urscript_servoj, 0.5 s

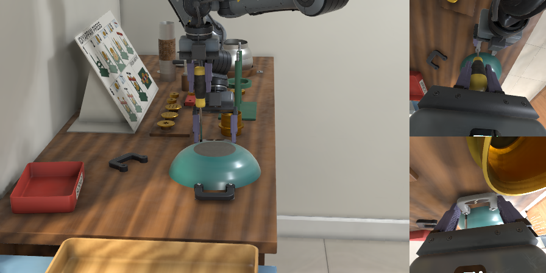R joints 12 31 -119 77 30 -22 38, 70 -101 23, 26 43 -87, -86 51 0, 85. L joints -5 2 -81 89 46 -84 93, 118 -92 175, -1 0 -100, -85 53 1, 30. Torso joints 739. Base. Camera 904 1323 643, -46 -82 -35, -87 49 -1
servoj([0.2110, 0.5432, -2.0823, 1.3372, 0.5299, -0.3843, 0.6579]) # right
rq_move(25) # right
servoj([-0.0870, 0.0417, -1.4139, 1.5545, 0.8116, -1.4709, 1.6189]) # left
rq_move(173) # left
set_torso([0.739])
set_base([0.000, 0.000, 0.0000])

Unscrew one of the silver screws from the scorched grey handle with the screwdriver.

servoj([0.2112, 0.5429, -2.0823, 1.3381, 0.5296, -0.3850, 0.6574]) # right
rq_move(52) # right
servoj([-0.1019, 0.0152, -1.4263, 1.5451, 1.0091, -1.4585, 1.7647]) # left
rq_move(254) # left
set_base([0.000, 0.000, -0.0001])
